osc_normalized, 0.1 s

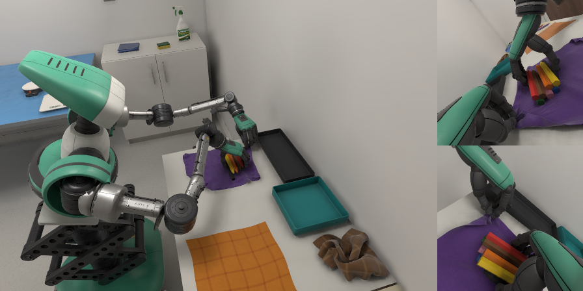R 622 -19 20, 0 -1 -100, 100 -1 0, 60, tips 15 9 124, 21 84 125, 4 84 125, -12 84 122, -28 86 109. L 706 73 23, 7 -34 -94, -20 92 -34, 0, tips 15 -45 122, 20 -56 126, 4 -53 124, -13 -49 122, -27 -52 109. Base. Camera 399 -846 802, 15 77 -63, 97 -24 -5

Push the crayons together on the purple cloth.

[0.001, 0.000, -0.003, 0.000, 0.000, 0.000, -0.20, 0.000, 0.000, 0.000, 0.000, 0.000, 0.000, 0.000, 0.000, 0.000, 0.000, 0.000, 0.000, 0.000, 0.000, 0.000, 0.000, 0.000, 0.000, 0.000, 0.000, 0.000, 1.00, 0.000, 0.000, 0.000, 0.000, 0.000, 0.000, 0.000, 0.000, 0.000, 0.000, 0.000, 0.000, 0.000, 0.000, 0.000, 0.000, 0.000, 0.000]
